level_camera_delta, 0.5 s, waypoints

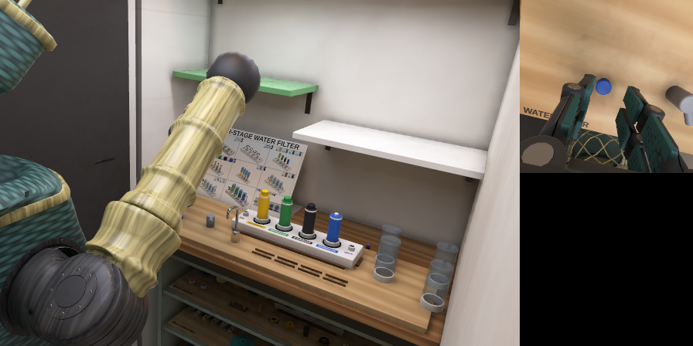R -214 574 1298, 1 100 0, 87 -1 -49, 38. Base. Camera 1479, 3 33 94, 100 -9 0

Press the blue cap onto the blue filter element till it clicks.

R501503500500500500500 B500500500
